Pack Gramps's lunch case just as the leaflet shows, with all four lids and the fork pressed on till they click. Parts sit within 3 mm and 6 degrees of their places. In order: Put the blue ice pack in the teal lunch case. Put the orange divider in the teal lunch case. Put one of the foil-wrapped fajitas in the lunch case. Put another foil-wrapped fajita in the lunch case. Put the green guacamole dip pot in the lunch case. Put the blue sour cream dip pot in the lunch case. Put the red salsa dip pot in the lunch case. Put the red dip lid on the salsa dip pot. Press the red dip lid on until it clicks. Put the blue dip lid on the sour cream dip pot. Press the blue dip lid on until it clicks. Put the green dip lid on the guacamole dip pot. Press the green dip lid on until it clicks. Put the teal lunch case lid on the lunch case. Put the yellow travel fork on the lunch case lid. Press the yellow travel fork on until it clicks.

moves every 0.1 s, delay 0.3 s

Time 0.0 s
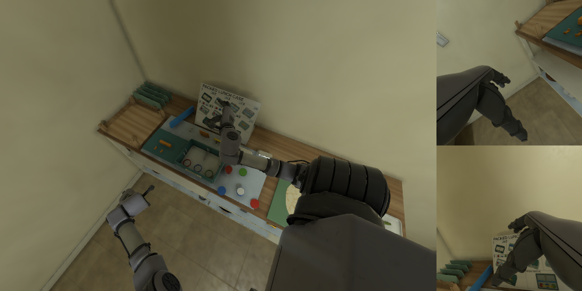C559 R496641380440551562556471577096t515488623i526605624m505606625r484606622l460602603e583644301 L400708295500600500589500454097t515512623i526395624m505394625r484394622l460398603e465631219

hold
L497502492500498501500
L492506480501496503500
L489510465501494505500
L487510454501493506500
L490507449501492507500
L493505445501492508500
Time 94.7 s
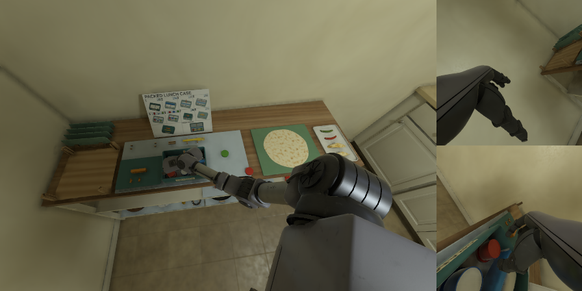C559 R430711337470592526409481463033t515513624i523580626m505544574r489540566l473538559e527651289 L419665208440580497577556468097t515512623i526395624m505394625r484394622l460398603e527647144

R553500503499518498500
R554501503499518498500
R552501503499517499500
R553501503499517498500
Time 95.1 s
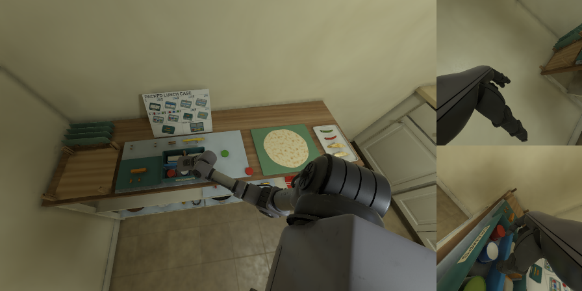C559 R452709338479593531402483486039t515510624i524584626m505544574r489540566l473538559e546655282 L419665208440580497577556468097t515512623i526395624m505394625r484394622l460398603e527647144

R554501503499518498500
R551501503500517498500
R553501503499518498500
R552501503499518499500
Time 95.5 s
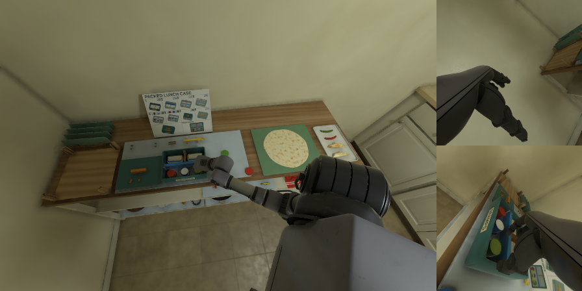C559 R474710339490594533402486511039t515510624i524584626m505544574r489540566l473538559e565655276 L420665208441580497577556468097t515512623i526395624m505394625r484394622l460398603e527647144

R553500504499518499500
R553500504499517499500
R552501504498517499500
R552501503498517499500
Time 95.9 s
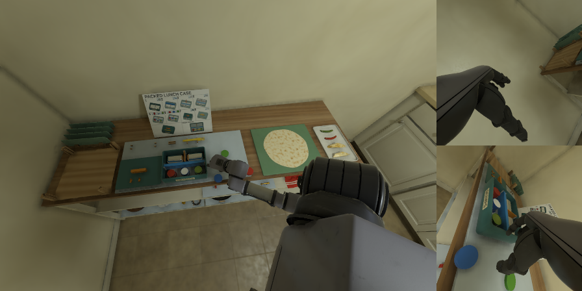C559 R497710341500594533408488536039t515510624i524584626m505544574r489540566l473538559e582649273 L419665208440580497577556468097t515512623i526395624m505394625r484394622l460398603e527647144

R552501503498518499500
R553501504498518499500
R553502504498518499500
R550506504499517499500
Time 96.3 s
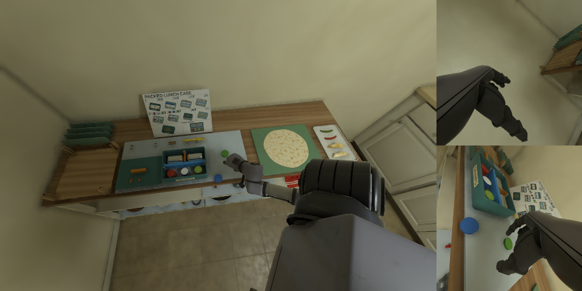C559 R519710342509595529419490558039t515510624i524584626m505544574r489540566l473538559e599640276 L419665208440580497577556468097t515512623i526395624m505394625r484394622l460398603e527647144

R538521503499517499500
R524535502498517500500
R510537500498512500500
R503529500499506500500
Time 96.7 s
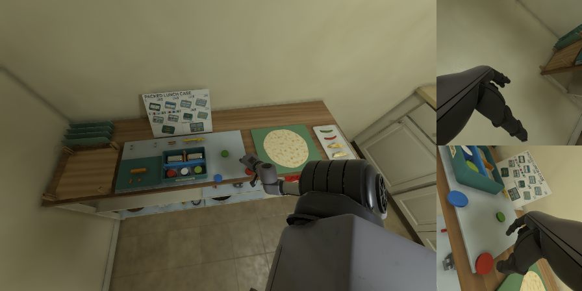C559 R541712344517596523436493577039t515510624i524584626m505544574r489540566l473538559e611629281 L420665208441580497577556468097t515512623i526395624m505394625r484394622l460398603e527646144

R500516500
R499505500500501500500
hold
R500500500
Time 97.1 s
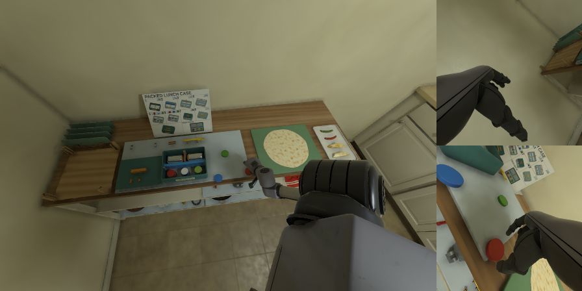C559 R546726344520596519448494585039t515510624i524584626m505544574r489540566l473538559e606635277 L419665208440580497577556468097t515512623i526395624m505394625r484394622l460398603e527647144

hold
R500502500
R500504501
R500505501
R500505500
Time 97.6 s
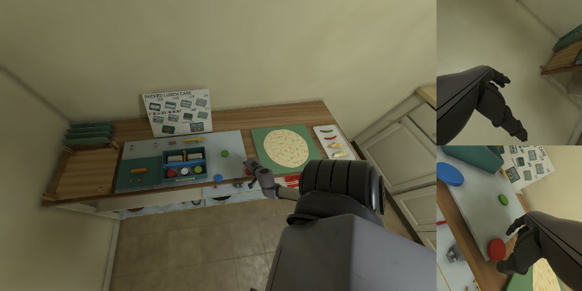C559 R545726344520596519449494586039t515510624i524584626m505544574r489540566l473538559e605636277 L419665208440580497577556468097t515512623i526395624m505394625r484394622l460398603e527647144

R499505500
R500505500
R500505500
R500505500
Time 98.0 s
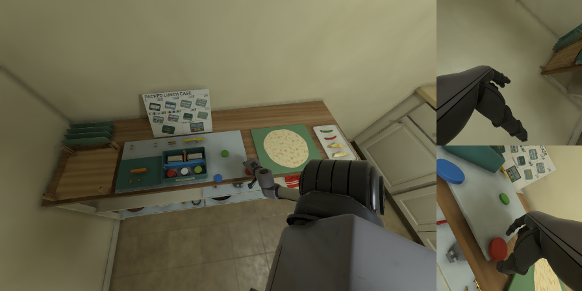C559 R546728344520596519449494586039t515510624i524584626m505544574r489540566l473538559e604636276 L419665208440580497577556468097t515512623i526395624m505394625r484394622l460398603e527647144

R500505500
R500505500
R500505500
R500505500
